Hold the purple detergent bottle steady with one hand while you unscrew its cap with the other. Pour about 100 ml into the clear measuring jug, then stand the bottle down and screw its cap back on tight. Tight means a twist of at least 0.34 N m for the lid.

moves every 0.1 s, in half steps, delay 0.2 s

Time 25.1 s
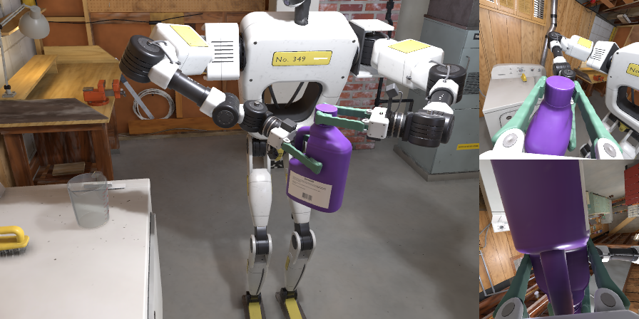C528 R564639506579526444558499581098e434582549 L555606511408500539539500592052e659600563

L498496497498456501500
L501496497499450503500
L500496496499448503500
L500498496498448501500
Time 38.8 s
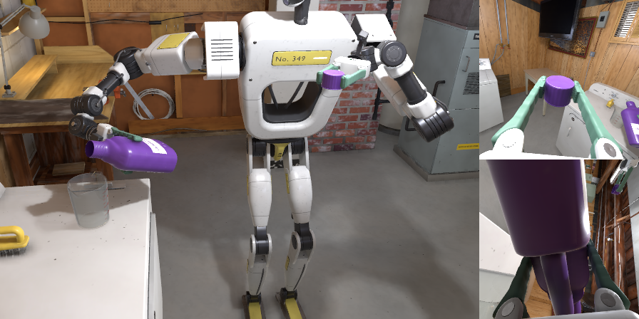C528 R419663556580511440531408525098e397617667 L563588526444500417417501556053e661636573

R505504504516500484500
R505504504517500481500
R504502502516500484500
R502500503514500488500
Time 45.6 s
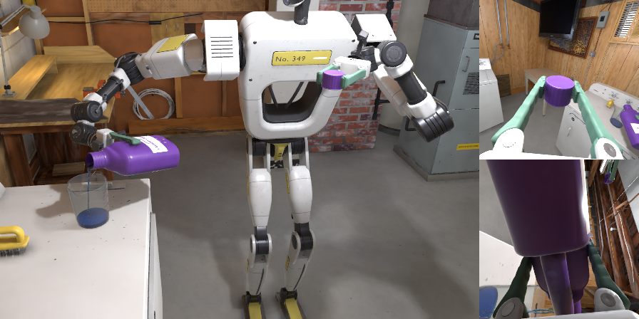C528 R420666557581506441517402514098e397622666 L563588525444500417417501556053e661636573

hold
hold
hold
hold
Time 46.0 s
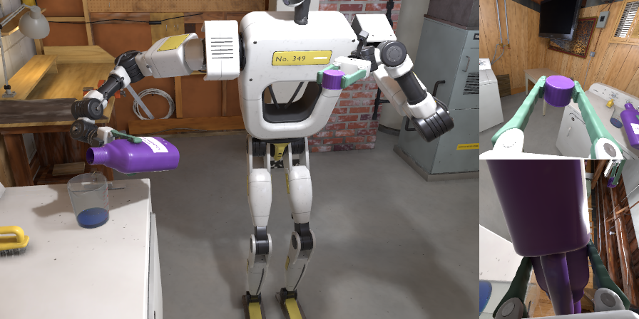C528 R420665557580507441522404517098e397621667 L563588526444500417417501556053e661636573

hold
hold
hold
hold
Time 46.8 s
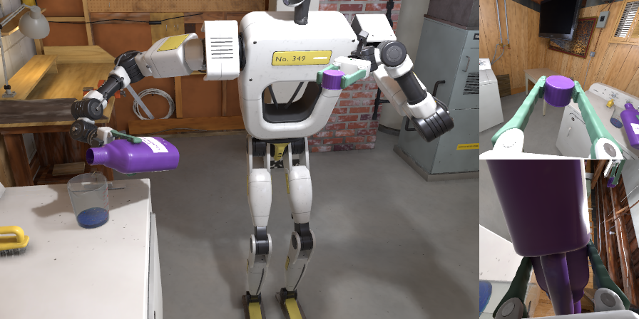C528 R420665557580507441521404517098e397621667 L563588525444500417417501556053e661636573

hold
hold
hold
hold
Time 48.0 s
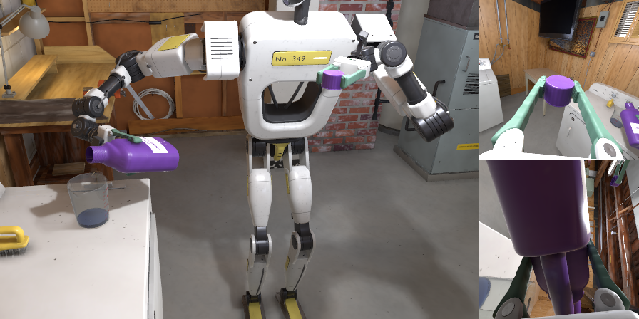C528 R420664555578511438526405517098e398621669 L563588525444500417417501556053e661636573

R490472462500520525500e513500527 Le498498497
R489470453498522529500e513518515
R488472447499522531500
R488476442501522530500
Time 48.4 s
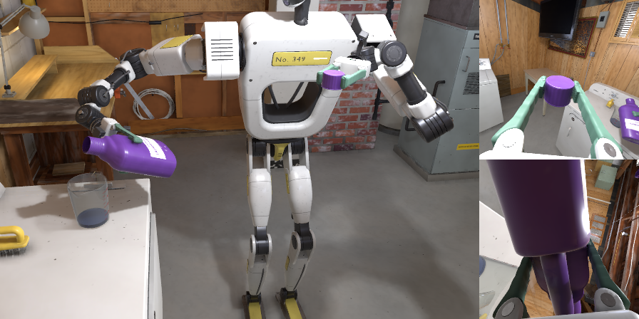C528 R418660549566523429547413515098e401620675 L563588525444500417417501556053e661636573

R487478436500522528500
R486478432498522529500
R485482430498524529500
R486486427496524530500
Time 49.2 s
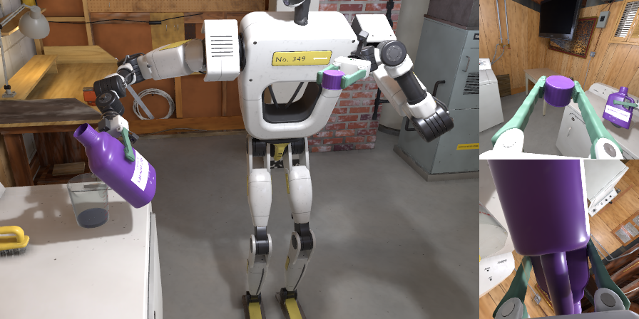C528 R412655519518540410588453496098e397624663 L563588525444500417417501556053e661636573

R486502432496522530500e479500427
R488504435496522530500e481496421
R491512443498520524500e483494422
R493516451498516522500e488490422
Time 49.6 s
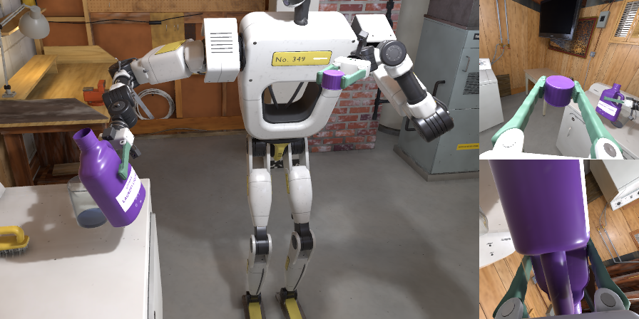C528 R409657505495538408595473484098e394625652 L563588525444500417417501556053e661636573

R493520460499512519500e491486427
R497516470499510514500e492480433
R498518476500508509500e494478437
R499518478500506509500e498484439
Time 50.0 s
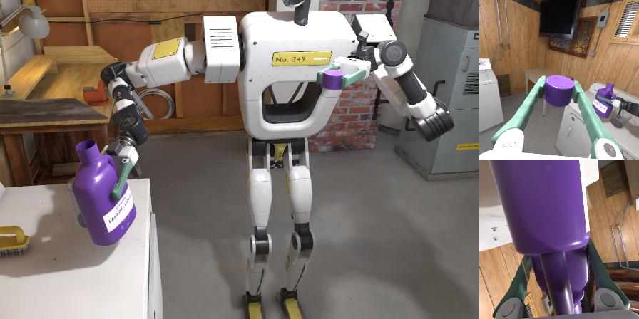C528 R407662494476532408595490472098e391624636 L563588525444500417417501556053e661636572

R499520478500504509500e503498445
R497524483502504508500e513534467
R497526483501504506500e524568489
R500528488503502505500e525566495
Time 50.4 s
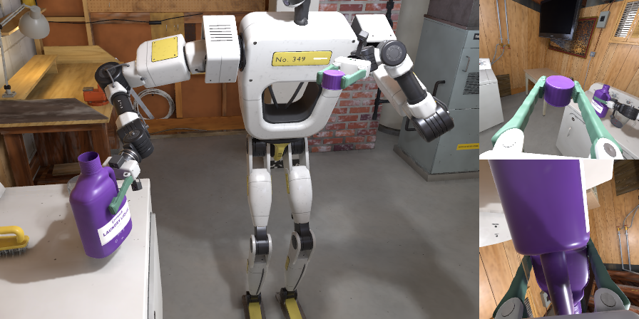C528 R406668488469529409594497467098e390622624 L563588525444500417417501556053e661636573

R502528492e521548493
R502520496e512524493
R503512501503498501500e506510494
R501502502e501500493
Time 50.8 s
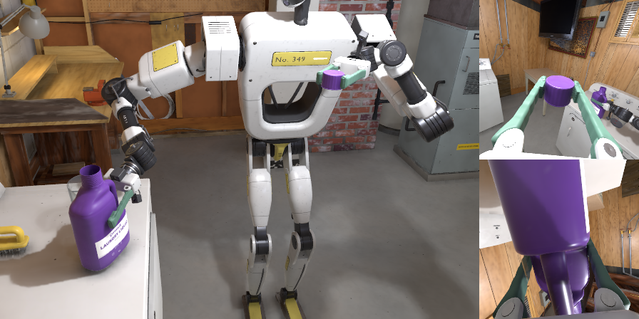C528 R405676485465527410593502464098e396636623 L563588525444500417417501556053e661636572

R502504503e501500493
R501504502e501498493
Re501498493
Re500498491
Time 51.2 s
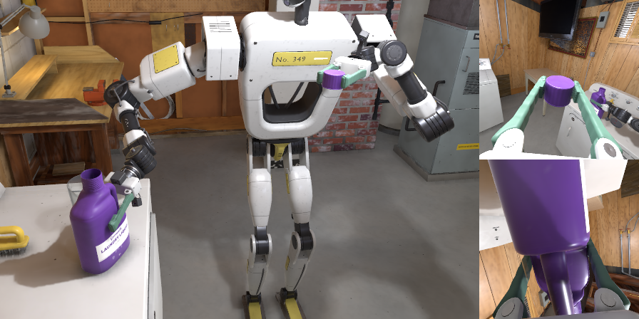C528 R405677485466527410594502465098e397639623 L563588526444500417417500556053e661636572

Re501500493
Re501502493
Re501500493
R499508498498500504526e501500493
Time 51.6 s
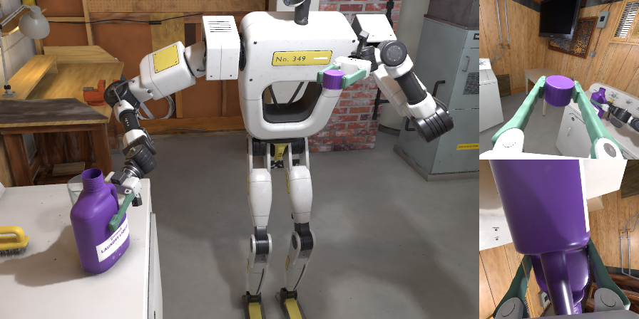C528 R405677485466527410594502465098e397638623 L563588526444500417417500556053e661637573

hold
hold
hold
hold
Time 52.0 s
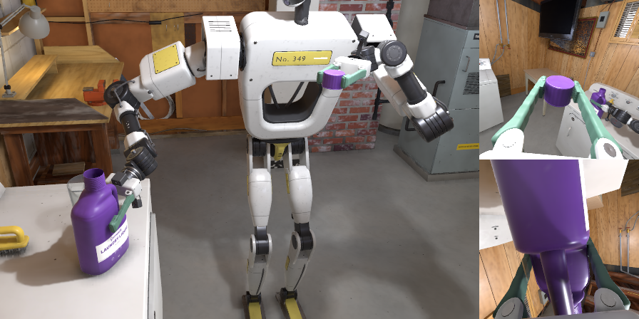C528 R405678485466525409594502465101e397638622 L563588526444500417417500556053e661636573

R499504503
R499502503
R502500508 L495504499
R506494515 L486510496500502500500
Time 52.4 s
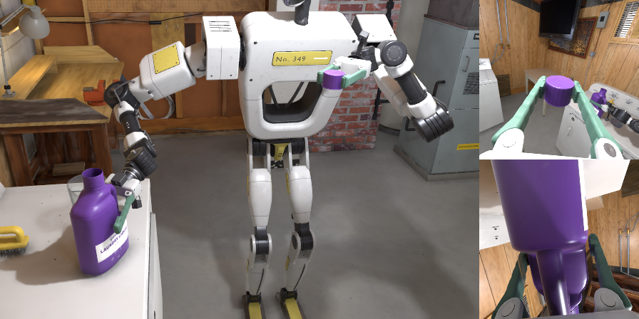C528 R405678485465525410594503465124e397638622 L563588526444500417417500556053e661636573

R511488531 L473520493500504500500
R518480547501500497500 L459530489500506500500
R522474559 L451538487498508501500e436610557
R523468565499502498500 L446540487498508501500e448600562
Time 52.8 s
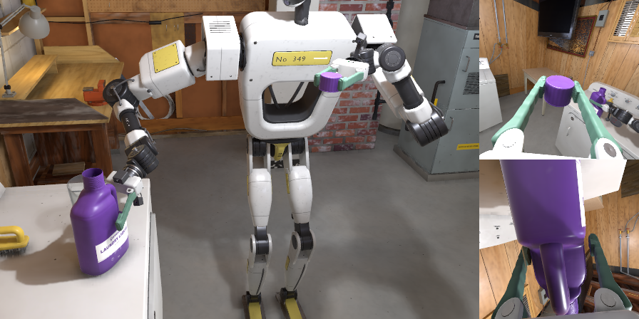C528 R406677488466526410594503465124e395636624 L560590525442501418418500558053e656643575

R524464567500502500497 L444544483497508502500e444590564
R527454563501500502500 L441548481498508504500e439580562
R526452554508496509496e490468535 L438552480499508503500e440566557
R524450542514492520500e496480541 L435552482498508501500
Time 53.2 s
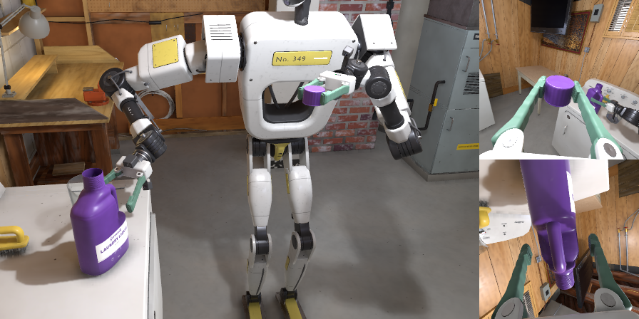C528 R412671502466527410594502465124e392627630 L548599521438501422422501562053e645662585

R520458530520490528500e495478532 L437552483498508501500
R514468517524488530500 L442548483498508501500
R514476508525486532500 L447544484500508500500
R512484505523488528497 L457536485500506500500
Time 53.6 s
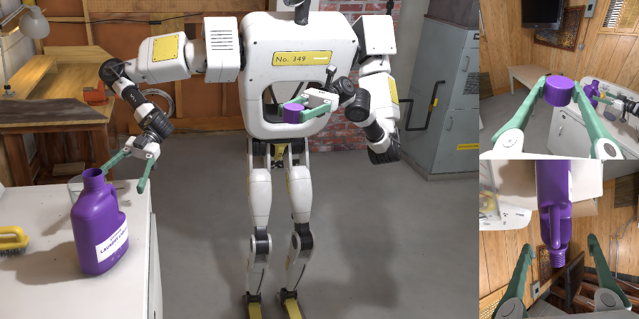C528 R417661511467532411594517471120e390621637 L535610517433500426426500567053e634673595

R509488504520488523500e491460496 L464530489500506500500
R508488502516488521500e492462491 L467528491500506500500
R509492504515490519500 L469526490500504500500
R511492503517490518500 L469528490500504500500
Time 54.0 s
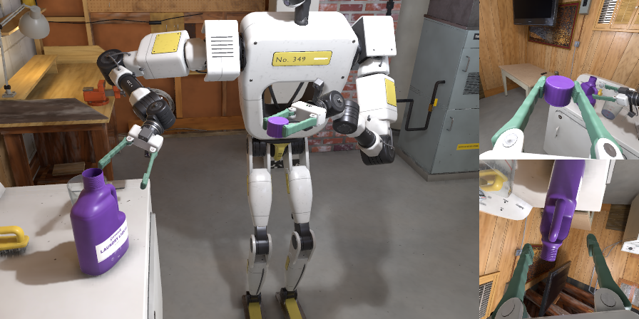C528 R420657513468539414590540485117e388612639 L525618514429499429429500571053e629674597

R512492500517488518500 L467526491500504500500
R510494501518488520500 L467526491500504500500
R510494501518488520500 L467526491500506500500
R510494501520486523500 L464530489500506500500
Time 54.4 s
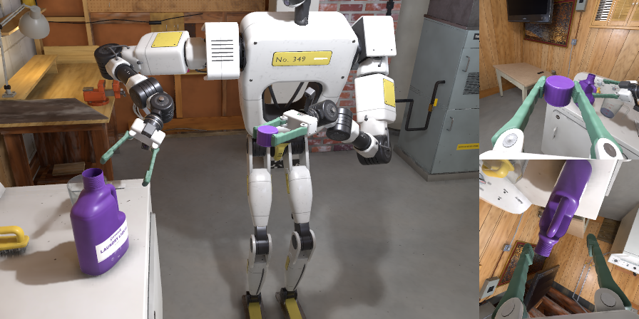C528 R422655513469545416585553497117e387607634 L518624512427499432432500573053e626675597

R512492500523484524500 L460534486500506500500
R513492499524482526497 L455536486500506500500
R516492500528478530500 L447542484502508499500e484486484
R518490499530474533500 L442548483502508499500e494474469
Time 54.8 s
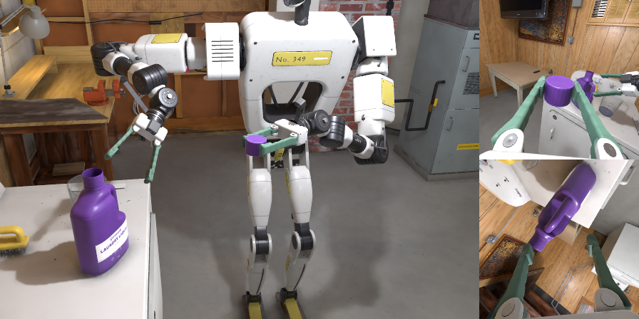C528 R425652514471551419574566515117e387602623 L510630509424499435435500576053e623674597

R512490498524480526500 L455536486500506500500e501474469
R508496498515490514500 L477522492500504500500e502484483
R507498501509494508500 L489510497e501492490
R505498501506494506500 L488508500e500492491
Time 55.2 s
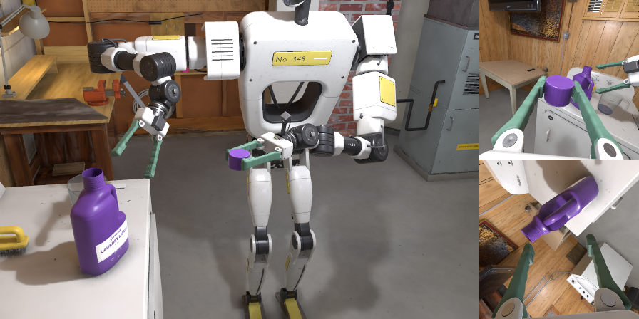C528 R428650513473559424555574539114e389597611 L499639506421499439439500579053e621670592

R504498500506494506500 L487510498500502500500e499492489
R503498498506494506500 L488510495e500492491
R505500497506494506500 L488510495500502500500e498494492
R506498499506494506500 L488508495e498492492
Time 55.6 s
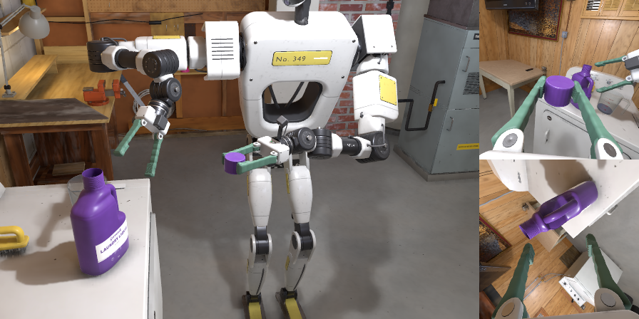C528 R429649513473562426549575545114e389595607 L497641505420500440440500580053e621668590

R506498499506494506500e504482486 L489510497e498492492
R506498499506494506500 L489510497500502500500
R506496499506494506500 L489510497
R502498499506494506500e504474491 Le505486485
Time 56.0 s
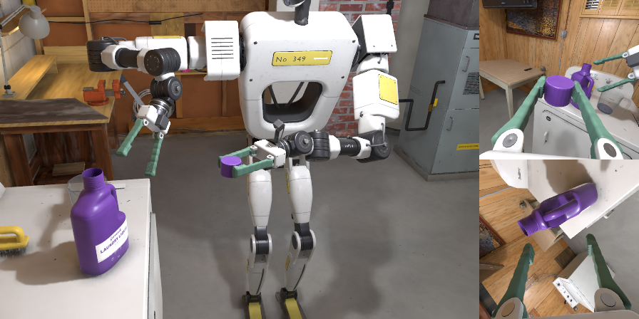C528 R430649513474564428544575550114e390594605 L494644505419499441441500581053e620667588

R500498500 L497502499e517478477
Le520476475
R503498501505496504497 L492508498500502500500
R515494498516482516500 L468526488500506500500e481482483
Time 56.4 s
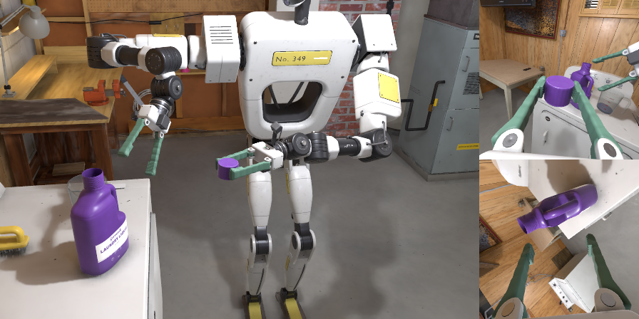C528 R431648513474565429540575553114e390591604 L492645504419499441441500581053e621664585

R520490495522474522500 L453538486500508500500e469474478
R513494495515482514500 L468526488e483472478
Le503476480
Le511476480
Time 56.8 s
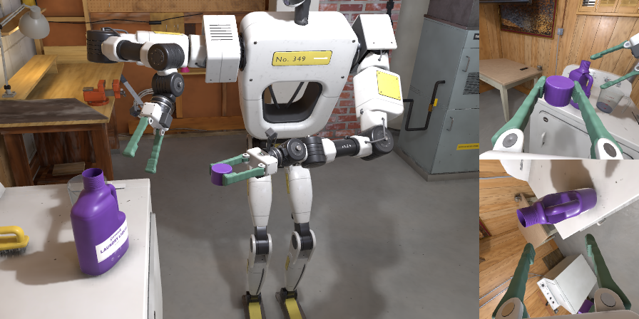C528 R433647513475569432526572564111e392585600 L487650502417499444444500583053e619660581

R507498501506492506500e508472493 L490508499499502498500
R519494496517476518500e518436483 L470524492499504498500e472484491
R527490491527464526500e530410476 L462532490502506499500e464480489
R532490491529458527500e540400477 L472524491e472480491
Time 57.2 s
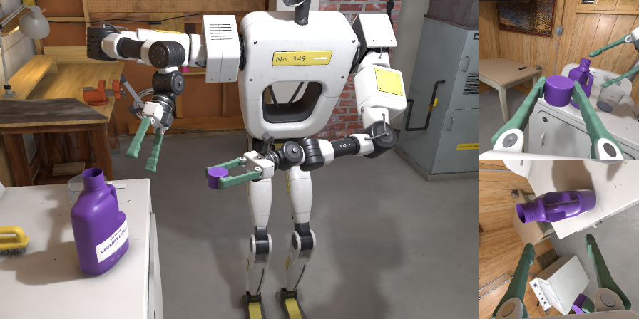C528 R434647513475571434521570568111e393582599 L485651502417500445445501583053e619655577

R533490493528458525497e545396481 L485514495500502500500e484488493
R531488494528456525500e547410482
R533490493527456524500e541438479
R534492490526456522500
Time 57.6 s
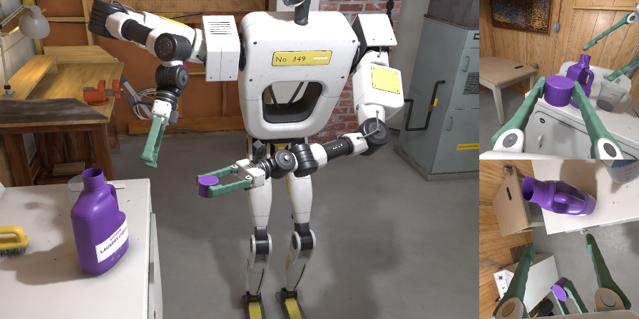C528 R440645511478579442486556582111e401560594 L478656500415500447447500585053e613651576

R534496490527454519500
R534494490526452517500
R534494490526452517500
R536496491523452517497
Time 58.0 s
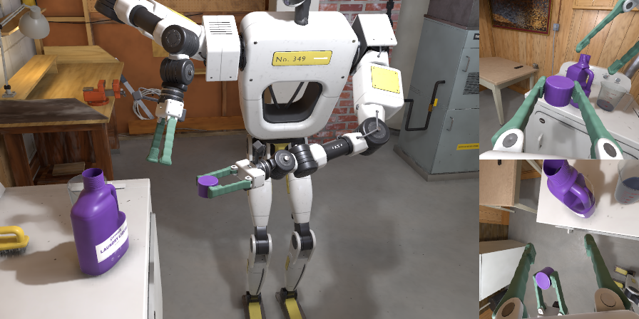C528 R448643509482586453451534580108e410549589 L478656500415500448448500585053e612651576

R538496490522450515500
R536498491523450512500
R536498491522450510496
R536498491522450510500
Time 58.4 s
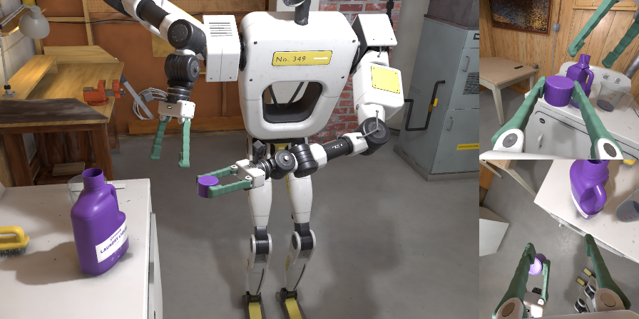C528 R455642507486592463422512561108e418543583 L479656500415500448448500585053e613651576

R538498490521448509500
R541500491522448506500e531502466
R539502492521448504500e525514463
R537504493521446504500e523516464
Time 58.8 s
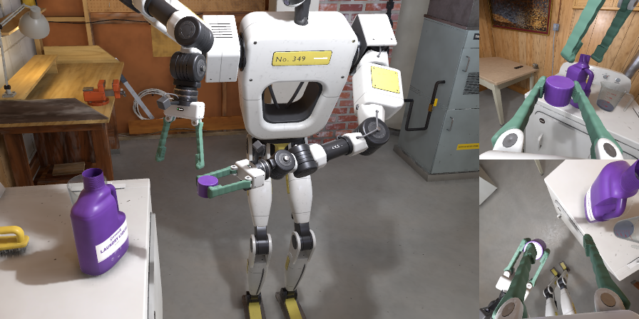C528 R464642504491597476403497524104e429539575 L478656500415500448448500585053e613651576

R538504494518446503497e528514464
R541504495517446502500e531510466
R541502495518448499500e531512466
R538504494517452497500e532512468
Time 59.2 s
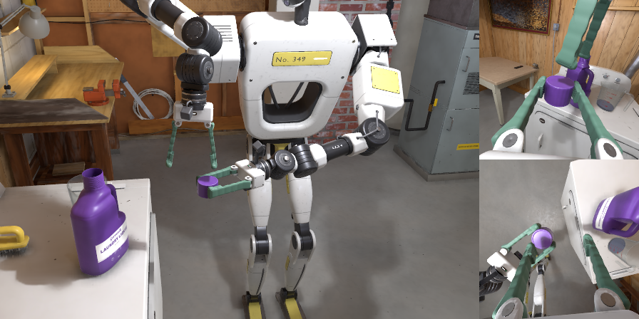C528 R472643503495599487401493488104e433542569 L478656500415500448448500585053e613651576

R530504497512460498500e530506476
R521504497508470498500
R513500499505482497500
hold
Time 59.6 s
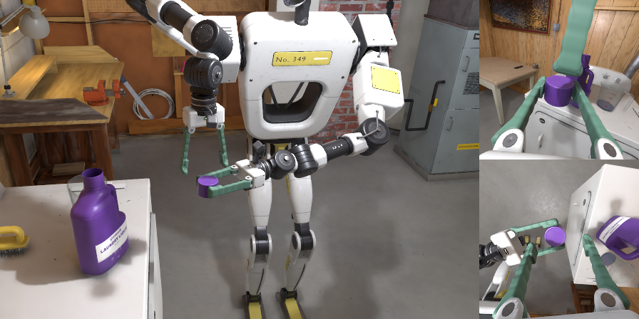C528 R480643502499600498411498454101e440544562 L478656500415500448448500585053e613652576

hold
R500502500500500500500
hold
hold
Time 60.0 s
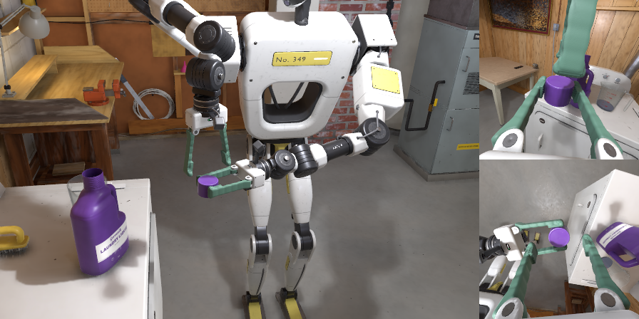C528 R481643502500600500415500447101e442543561 L478656500415500448448500585053e613651575

hold
hold
hold
R497500499 L496500498
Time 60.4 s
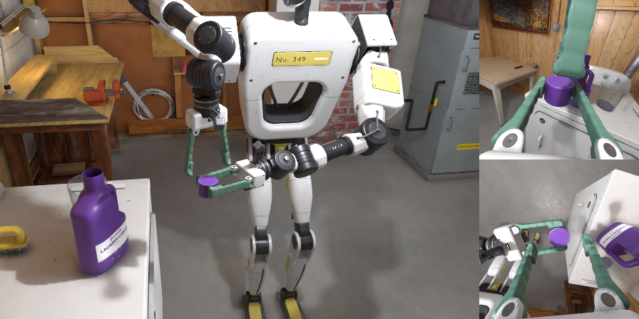C528 R482643502500600500415500447101e442543561 L478656500415500448448500585053e613652575

hold
L497500499
hold
hold
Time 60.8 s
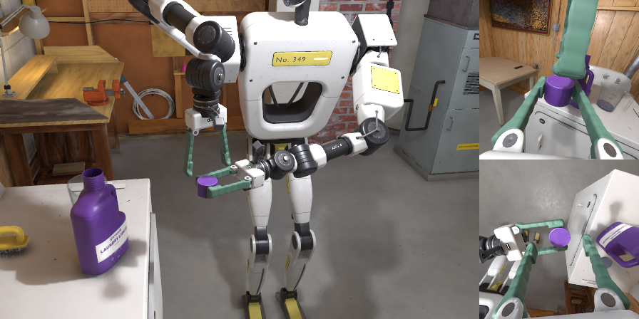C528 R481643502500600500415500447101e442543561 L478656499415500448448500585053e612651575

R500508500
R499518498500500500492
R497530499
R497538499500500500484e490526487
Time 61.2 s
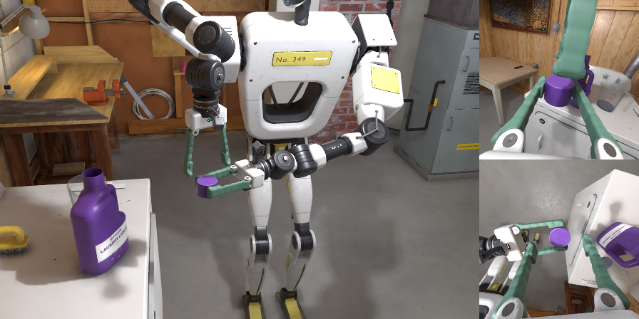C528 R481644502500600500415500447101e442544561 L478656499415500448448500585053e612651575

R497544499e487532485
R497546499500500500493
R500542500
R501540502e492532486
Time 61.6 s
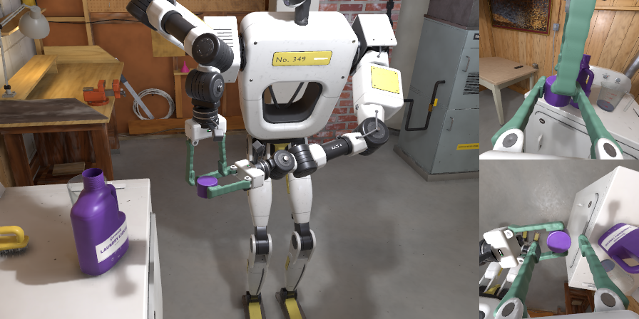C528 R481652502500600500415500447085e440549558 L478656499415500448448500585053e612651576

R502528499e490528490
R499518498e493522492
R500508500e494512497
hold
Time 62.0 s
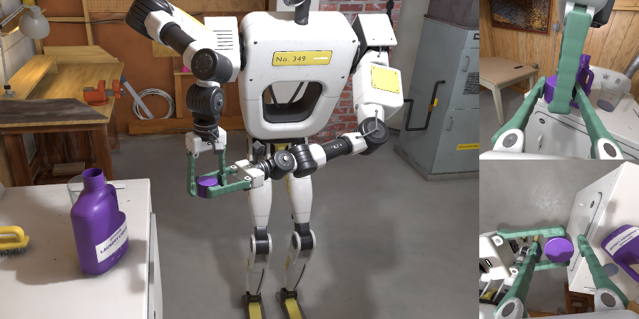C528 R481660502500600501415500447080e439554556 L478657500415500448448500585053e612651576

hold
R500500500500500500460
R500500500500500500460
R499500498500500500460
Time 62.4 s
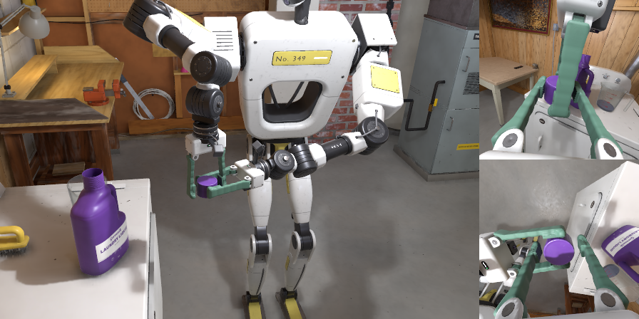C528 R481661502500600500415500447080e438556555 L478656499415500448448500585053e612651576

R500500500500500500460
R500500500500500500460
R500500500500500500490
R500500500500500500490
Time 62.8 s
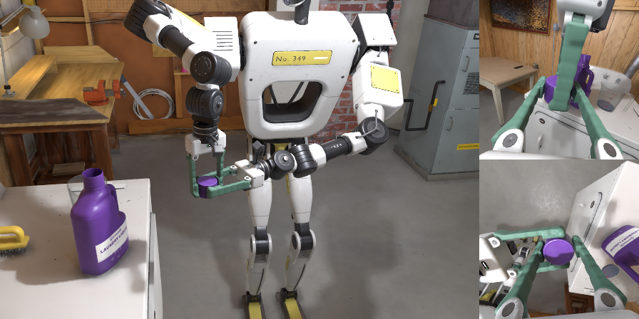C528 R481661502500600500415500447057e438556555 L478656499415500448448500585053e612651576

R500500500500500500490
hold
hold
hold
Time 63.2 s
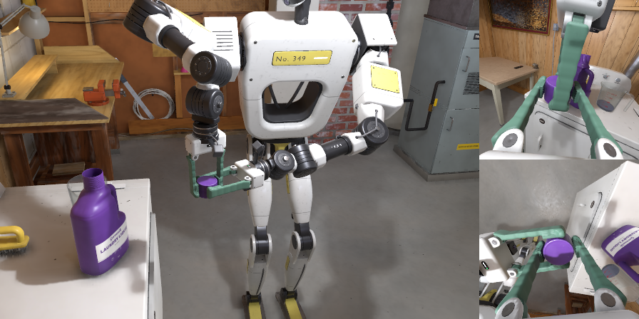C528 R481661502500600500415500447056e438556555 L478656499415500448448500585053e612651576

hold
L500500500500500500532
hold
hold
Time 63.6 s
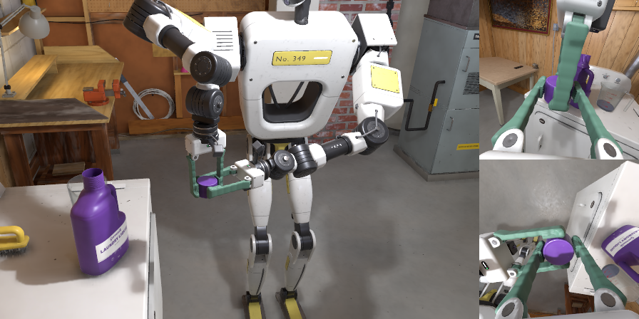C528 R481661502500600500415500447056e438556555 L478656499415500448448500585053e612651576

hold
hold
hold
R500496500 L503502501
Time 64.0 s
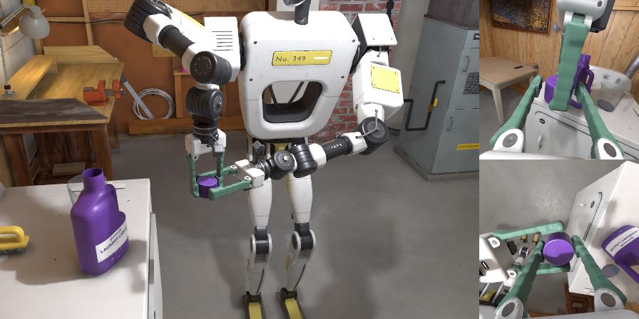C528 R481661502500600500415500447056e438556555 L478656499415500448448500585081e612651576

R500492500 L507504505
R500486500 L518506511
R500476500 L526508517
R497466499500498500500 L536512523500500500518
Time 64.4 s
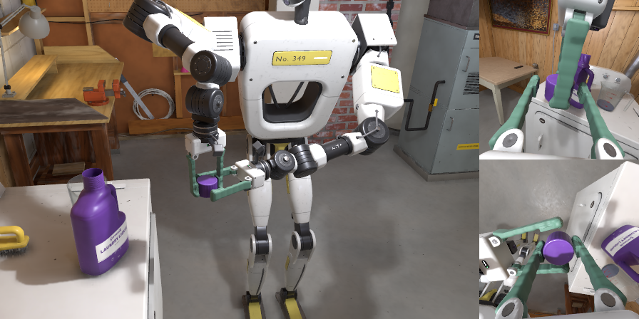C528 R481660502500600500415500447056e438555555 L479657500415500448448500585085e613651576

R493462499500496500500 L545516527
R477462499501492502500 L550516531500500500539
R457462497501486502500 L554518534
R435466495500482500500 L554518534
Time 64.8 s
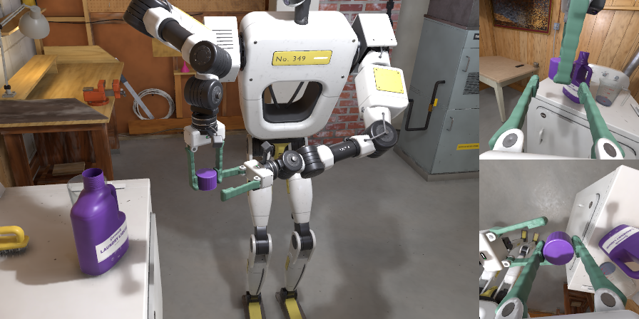C528 R480654502500600500416500446056e438552558 L486659504415500447447500585091e622655577

R416472495500482500500e466494529 L550516531
R405476492500482500500e465500527 L537512525
R400478490501484502500 L525508516
R400478490501486502500e483484526 L514502508
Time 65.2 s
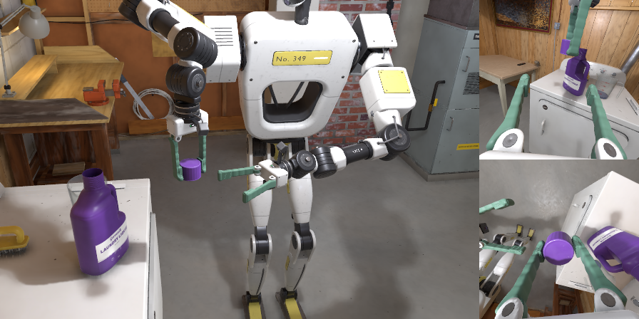C528 R467646501500600500423500436056e433549563 L498663512415500447447500585124e635659581

R401482492501486502500e491480524
R401482492499486503500
R398482491499488503500
R398482491499488503500
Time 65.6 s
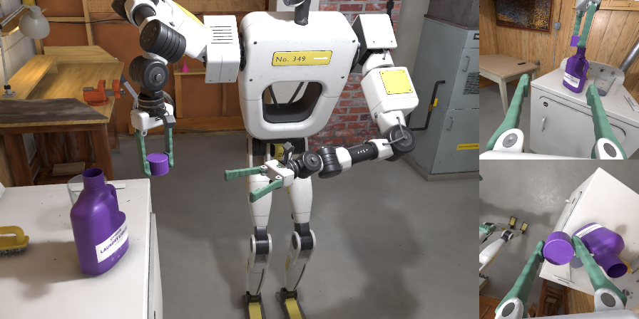C528 R446642499501600501431501428056e428547568 L501664514415500447447500585124e639660583

R400484490501486502500
R401486492501484502500
R403488491499482503500
R413492492499480503500
